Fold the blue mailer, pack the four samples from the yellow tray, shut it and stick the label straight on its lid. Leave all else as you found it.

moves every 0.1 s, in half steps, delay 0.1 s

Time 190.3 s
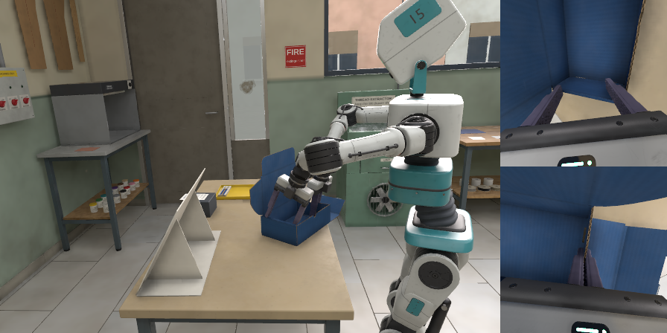C516 R558658599484598513563500578003e605560648 L520643554464592517578540452095e544560471

L489540489488496497500
L490544487489496495500
L490550487
hold
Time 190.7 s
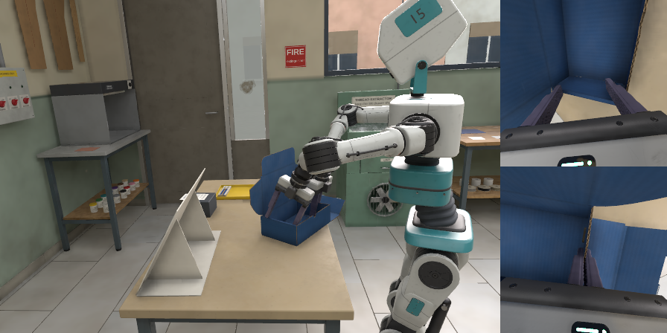C516 R558658599483598513563500578003e605560648 L520644554461591514577541452095e543561473

L490548487
hold
hold
R501502506500496500519
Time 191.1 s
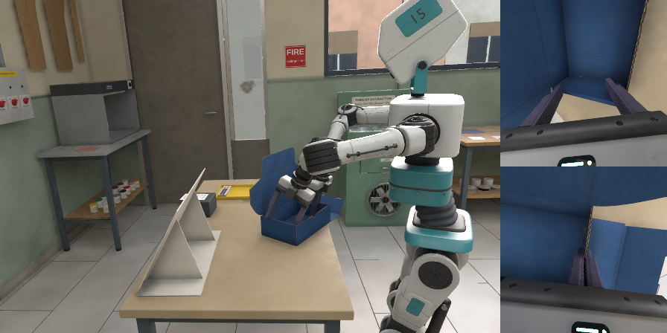C516 R558658599484598513563500578003e605560648 L520644554459590514577542452095e543561473

R501496504
R494488497494500503500
R487482488489504509500
R480474483487502510500
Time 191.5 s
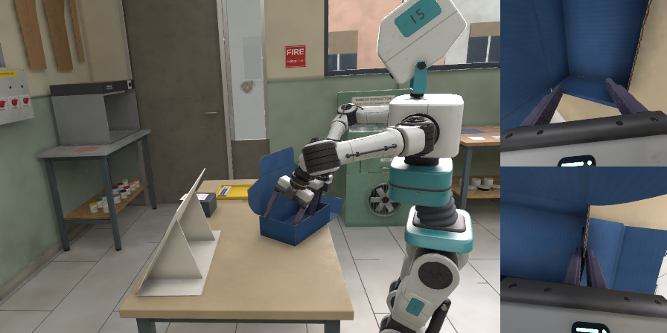C516 R558656599483598512564502577021e605560649 L518645554458590514576543452096e543561473

R482470484489500509500
R484462486489498507500e510478517
R491454493491498507500e514466518 L505542489
R508432499493500505500e523458529 L507524493494500481500e498496504
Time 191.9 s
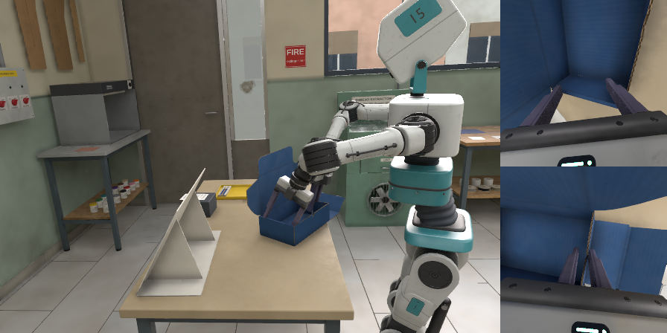C516 R556648596476597504564512576022e607557652 L518645554458590514576543452096e543561473

R531418508492500503478e541456545 L507504495501502476500e505482491
R557434529481496506500e579468580 L506486497512494467500
R584466551469492506500 L508472499524480465489
R593480562463490508500 L502476500524458471500
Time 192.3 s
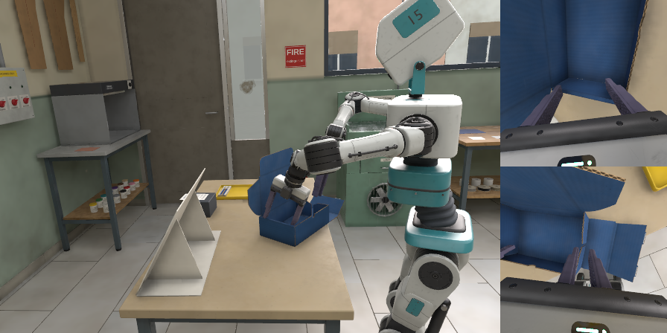C516 R565634600471596493561524575022e618548663 L519642553472594520583535457095e544559469

R595490564461490507500 L499496494517440478471
R593506566461490507500 L504514486513426479500
R587524565459490507500e696536532 L510520481513418479460e500506502
R571546559461492507500 L516524482513418479476
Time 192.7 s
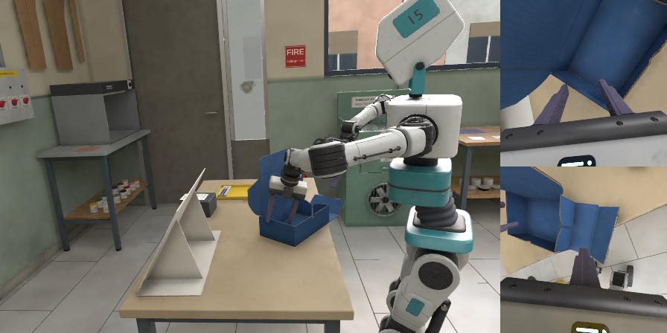C516 R585632614467587464553549569000e658555684 L519641552477595522597522505057e546560465

R556560555465492510500 L523540479511420477500
R545562548471492509500 L525558475505418472500
R536554539475494507500 L521564480503414472478
R523534525485496506500 L509534493502436482500
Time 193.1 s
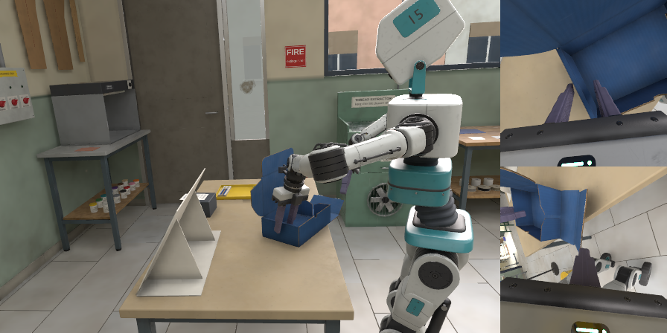C516 R597644625464572441547569556000e685562684 L523649548481597516578505562034e547563465

L506518497499474492485
R500502500500498500500 L500506500500496498500
hold
hold
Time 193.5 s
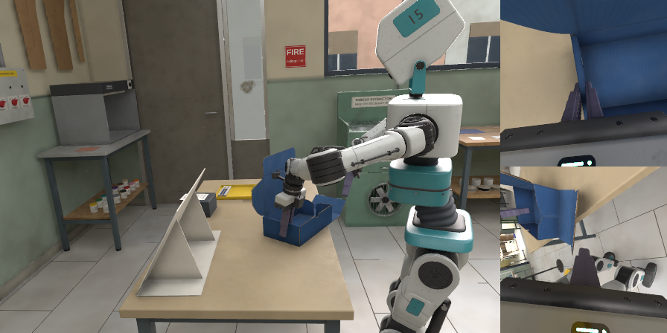C516 R599647627463569437544572553000e687564683 L524652548484598513564500577009e546566468

L500504500500502500497
hold
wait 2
R497520496496500503500
R489540489491500507500
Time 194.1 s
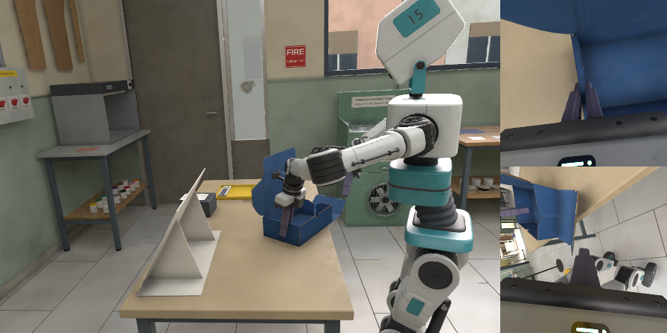C516 R599647627463569437544572553000e687564683 L524652548484598513564500577009e546566467

R483554478487498510500
R474560469486498512500
R467558460489500511500
R461548453491500507500
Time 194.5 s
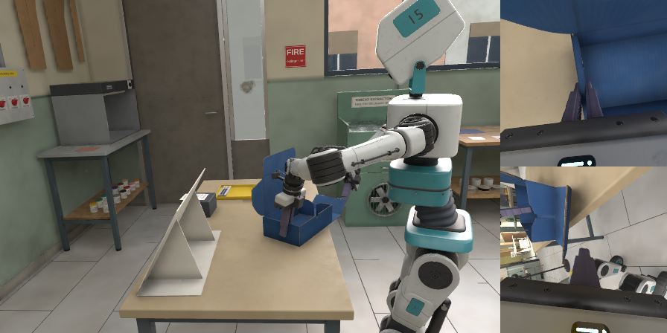C516 R594660621459559430538580546000e680572683 L524652548484598513564500577009e546566467

R458534450495500505500
R458520450
R463502455
R470488464
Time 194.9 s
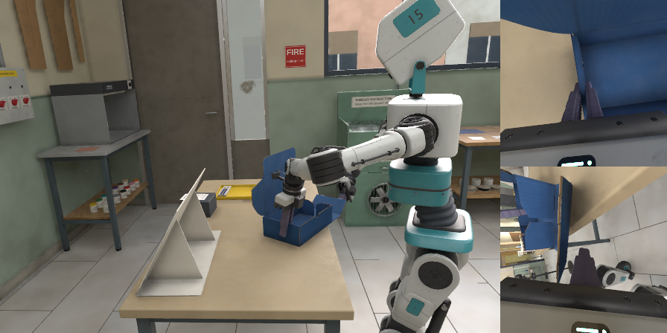C516 R585666611458555428535583544000e670582681 L524652548484598513564500577009e546566467

R481472477504502497500
R491460489507500493500
R493454495509500493500
R488456497509500491526
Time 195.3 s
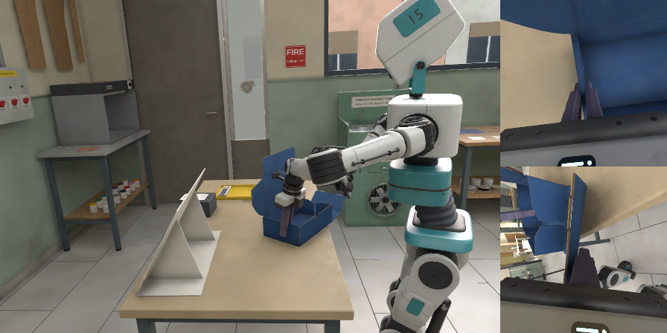C516 R582659606459559431538580547000e664577682 L524652548484598513564500577009e546566467

R484456496509500493500
R479456493504500497540
R473458487496500503500
R468462484487500510526
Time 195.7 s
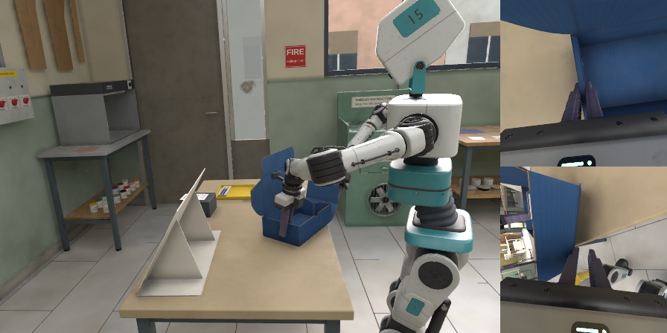C516 R578650605462564434540576550031e657565684 L524652548484598513563500578009e546566467

R468466482487500510500
R468470478491500507500 L502504498498504502505
R469472474
R469474474502502502500
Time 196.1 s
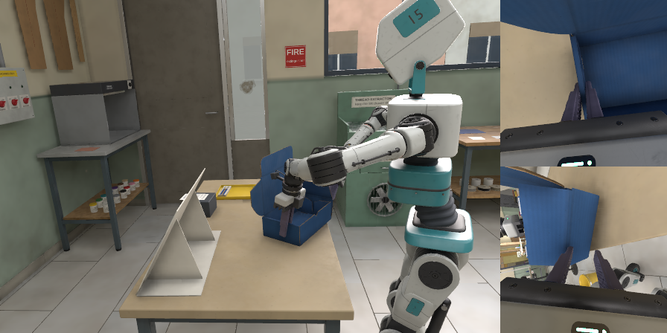C516 R572643601458557429536582544046e656568683 L524652548485598514563498578009e546566467

R471478474506504499500
R469482474511504495500
R469488472517506490500
R471494476522508489500
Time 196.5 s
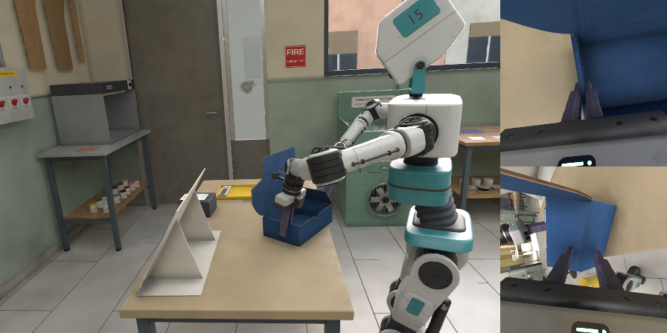C516 R565638595458562433539579548046e646560681 L524652548484598513564500577009e546566467

R481498490517506492500
hold
R500502502
hold
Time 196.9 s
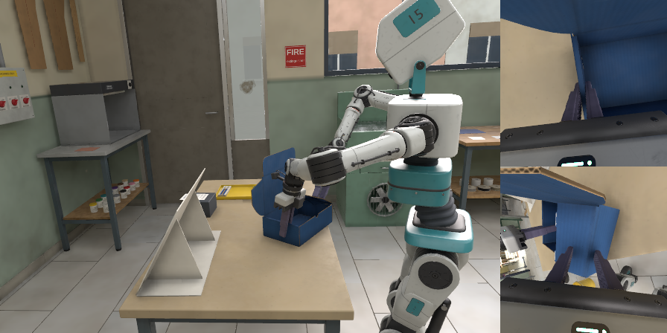C516 R562637593459569441544572554047e631542673 L524652548484598513564500577009e546566467

hold
hold
Re502508502
hold
Re507518507
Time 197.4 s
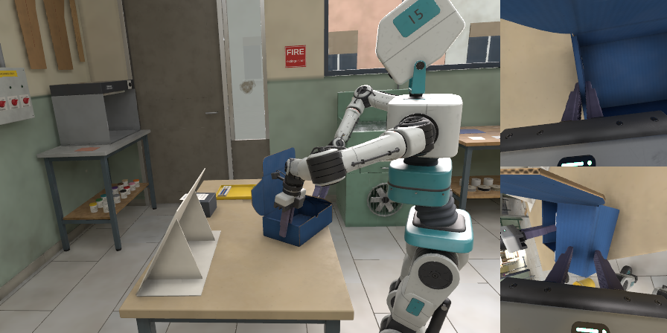C516 R562637593459569441544572554047e632543673 L524652548484598513563500577009e546566467

Re513526512
Re516530514
Re518534514
Re519540512
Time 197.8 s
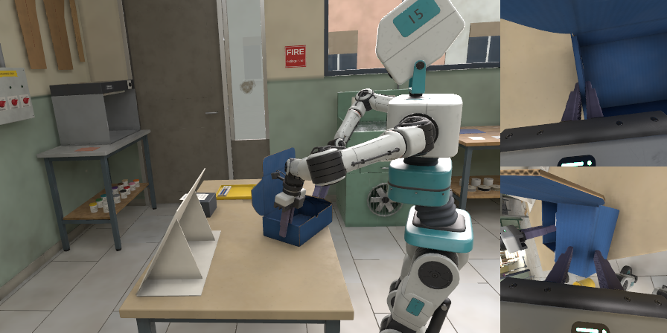C516 R562637593459569441544572554047e634548675 L524652548484598513563500577009e546566467

Re524548515
Re527554513 Le500500500
Re523552509
Re525556507
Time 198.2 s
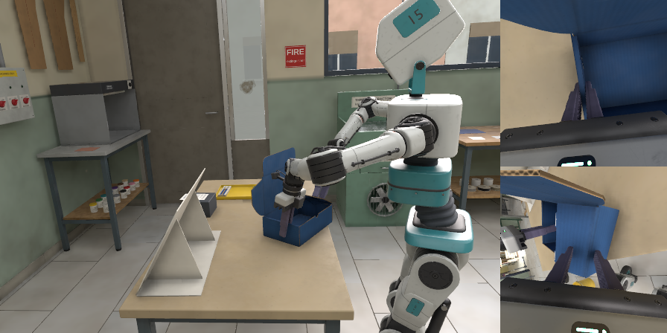C516 R562637593459570441544572554047e639558679 L524652548484598513563500577009e546566467

R499508496513502494500e493526495
R495516493534506484500e441478475
R493520491549510480500
R495524493557512481500
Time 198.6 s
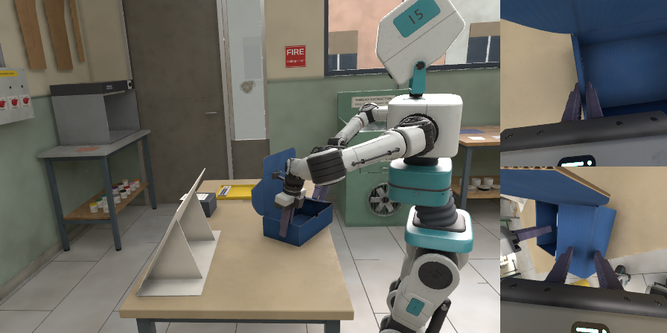C516 R562639592462578450549563561047e637562677 L524652548484598513564500577009e546566467

R497526496558512485500
R497526496560510487500e390464396
R500522498558498485508e404466392
R508514497553482480500e424472394
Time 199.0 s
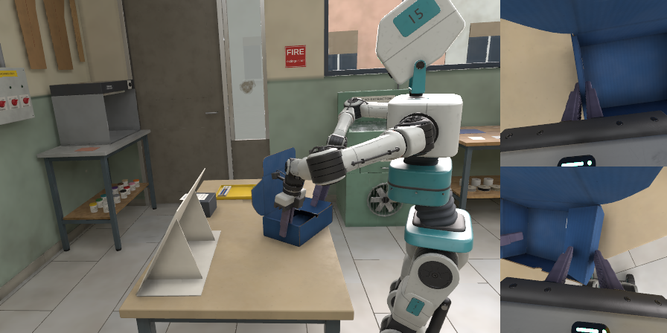C516 R561644591469595491560527575047e614554660 L524652548484598513564500577009e546566467

R508510499543462481521
R501506504530444488500
R493504511521434491527
R488504515519432492500
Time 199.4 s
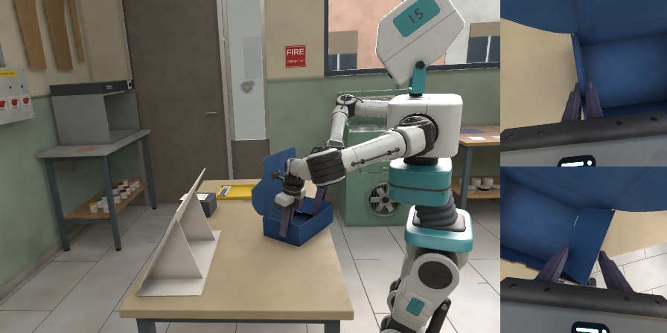C516 R562646591478596515544496589067e602549643 L524652548484598513564500577009e546566467

R488504517519432492511
R491502523521432493500
R493496523519436492500e506476503 L498502498498500502500
R493490521517444494500e507472505
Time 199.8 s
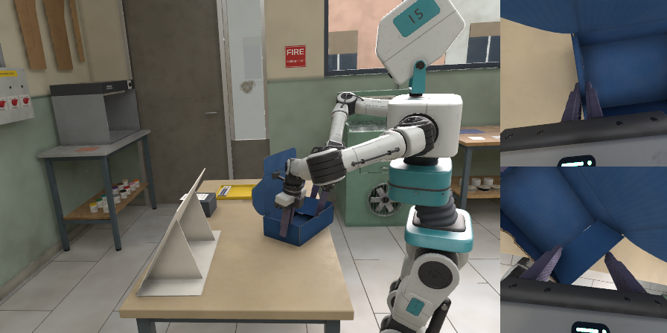C516 R559646594475595518495480598096e603546643 L524652548484598513564500577009e546566467

R498482516518460500500
R503476508525480513500
R504474499528478516500
R499480492526460503500
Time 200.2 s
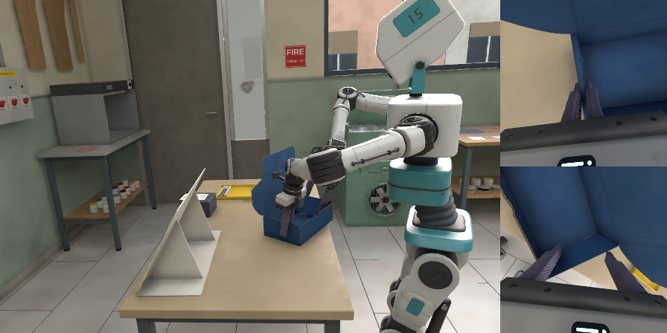C516 R558643598469593521462468587096e603541641 L524652548484598514563499577009e546566467

R497496494514456488500
R496510501497470475500
R499520508493486473500
R503522510500496480500
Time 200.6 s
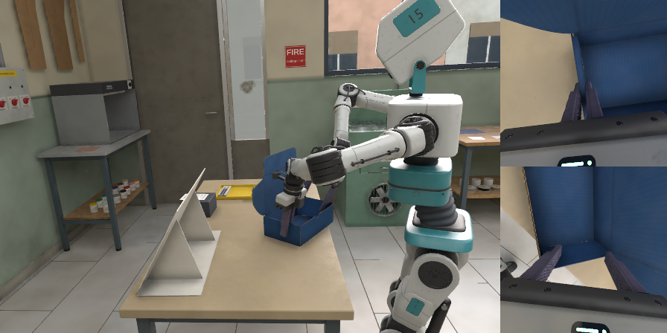C516 R557641596466591522441461571095e603538640 L525652548484598513564500577009e546566468

R507520511510502487500
R509522511516504488500
R511526511516502486500
R512532514512502485500
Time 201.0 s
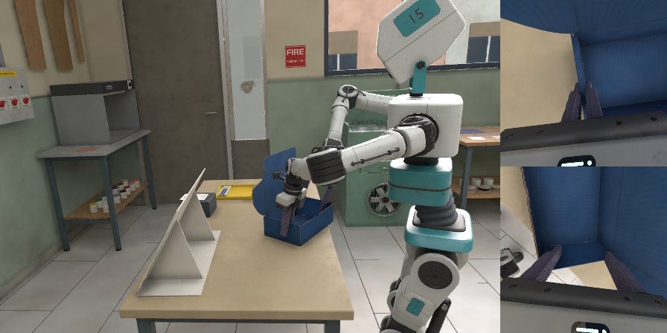C516 R556642596474593524438465570096e601540637 L525652548484598513564500577009e545566468

R512536514510502487500
R512542514506502487500
R512546514
R514552514
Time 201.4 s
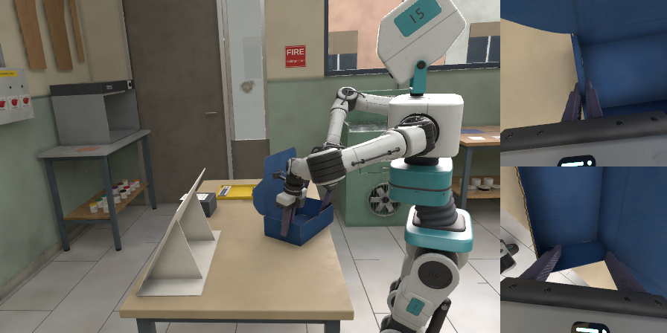C516 R556643596478591535437459566097e598541630 L525652548484598513563500577009e545566468

R515552512
R515550512
hold
hold
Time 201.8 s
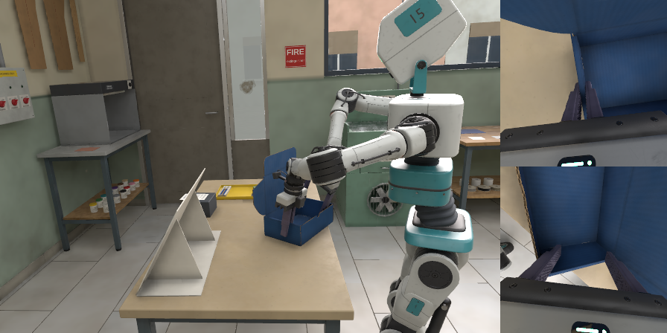C516 R556644596476590538437456564097e598542628 L525652548484598513563500577009e545566468

R515530510487502490500e507508527
R515516506486502496500e510494529
R518504504488502503500
R516496504491500507500
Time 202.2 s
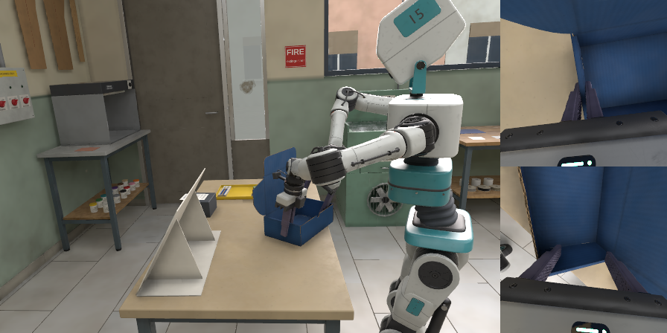C516 R556644597473590536437456564097e598540629 L525652548484598513564500577009e545566468

R514494504495500505500
R506494501498500504500
R506498503
R505500505
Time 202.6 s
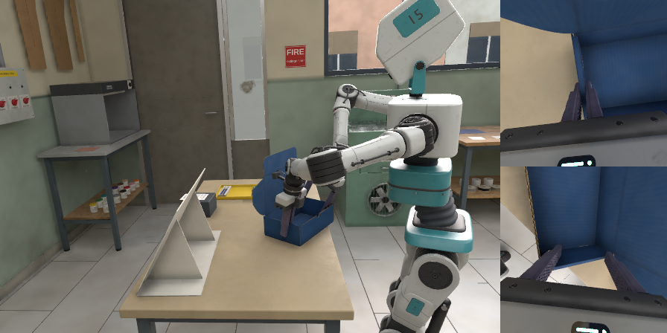C516 R558643597467589532440454565095e600538632 L525652548484598514564499577009e546566467

R505500505500502498500
hold
hold
R506506503499502492500
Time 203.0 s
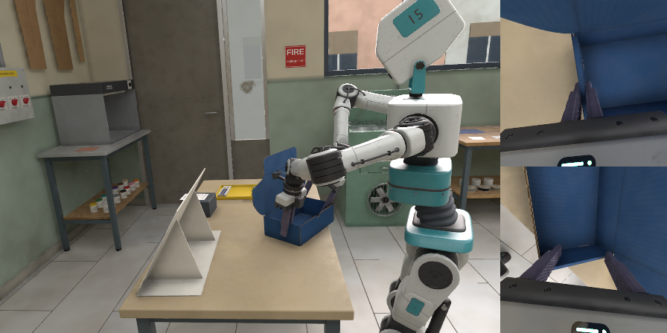C516 R558643597467589532440454566096e600538632 L525652548485598514564499577009e546566467

R508512501496504487500
R508516503496504483500
R507516507498504482500
R509520507500502482500
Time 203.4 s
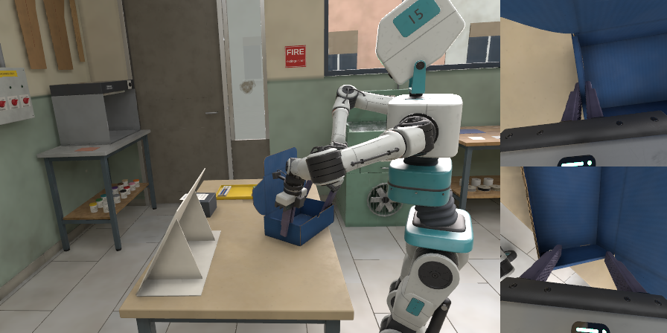C516 R559643597472591531440459568096e600539633 L525652548484598513564500577009e545566468

R509526509500502482500
R509532509500502486500
R509538509499502488500
R509542511
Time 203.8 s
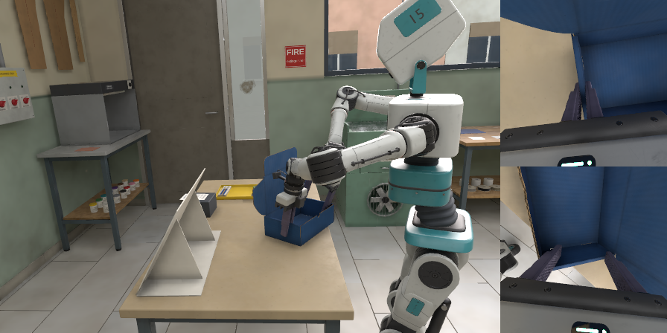C516 R559644597478591534438460568096e599540631 L525652548484598513564500577009e546566468

R509546511
R509546511
hold
hold
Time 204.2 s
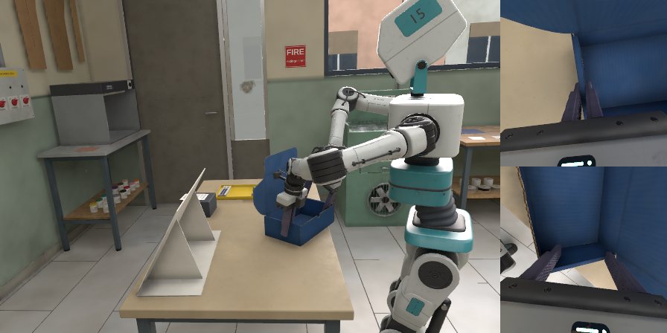C516 R559644597477590537439457567097e598541629 L525652548484598513564500577009e545566468

hold
R509522507485500488500
R507502505479500493500
R506484503469508504500
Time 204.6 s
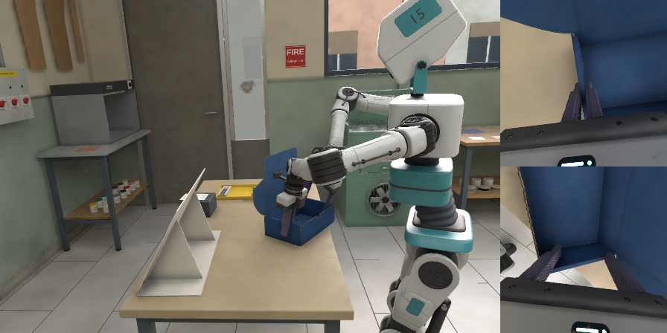C516 R559644597477590536439458567097e598541629 L525652548484598513564500577009e546566468

R500466504464518514464 L491502495
R484448516471520510500e542468570 L490502503498492502500
R466442534479520504500 L488502517498484502500
R447460552482532502500 L482502530498478500500
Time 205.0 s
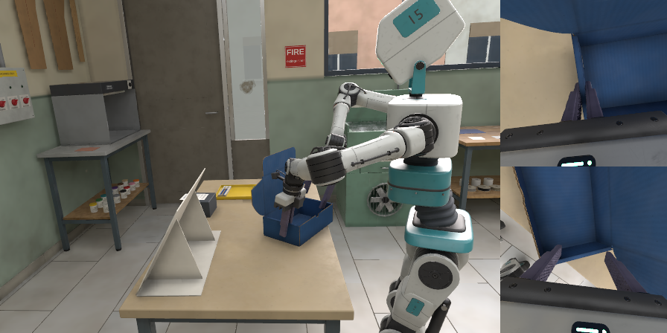C516 R558639598471594521447467578095e605536644 L524652548484598513563500577009e545566468

R433486566479546504500 L480502536500472500500
R429498570480552502500 L481502540500470500500
R429498570482554502500 L483502542500470502500
R427498568484554502500 L483502544500470502500
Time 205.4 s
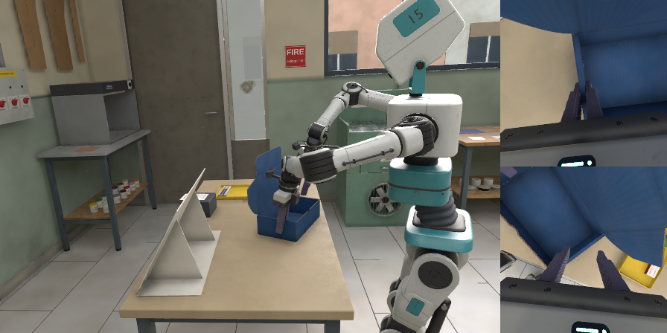C516 R546632610474596514471479593060e610538652 L520652555482598509549500587009e542567478

R426498565484552500500 L482502546500470502500e487500561
R426498563486540500500 L482502548500470500500
R426500561490524501500 L484502548500470500500
R435500553496504500500 L487502543500476500500
